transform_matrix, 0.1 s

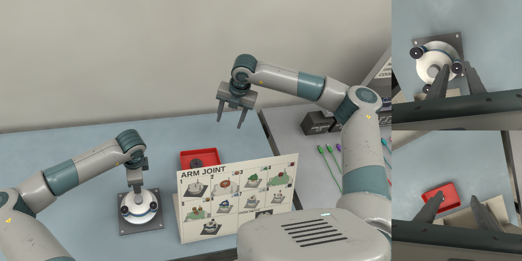R 646 -220 228, 0 0 -100, -59 -80 0, 68. L 534 154 110, 0 0 -100, 99 -10 0, 37. Base. Camera 59 170 1079, 54 -24 -80, -29 -95 9
right matrix: 0.804 -0.594 0.001 0.646 -0.594 -0.804 -0.002 -0.220 0.001 0.001 -1.000 0.228; gripper: 0.068
left matrix: 0.100 0.995 0.000 0.534 0.995 -0.100 0.001 0.154 0.001 0.000 -1.000 0.110; gripper: 0.037
base: 0.000 0.000 0.000

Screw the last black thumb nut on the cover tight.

right matrix: 0.804 -0.594 0.001 0.646 -0.594 -0.804 -0.003 -0.220 0.002 0.002 -1.000 0.228
left matrix: 0.496 0.868 0.000 0.534 0.868 -0.496 0.001 0.154 0.001 -0.001 -1.000 0.110; gripper: 0.000
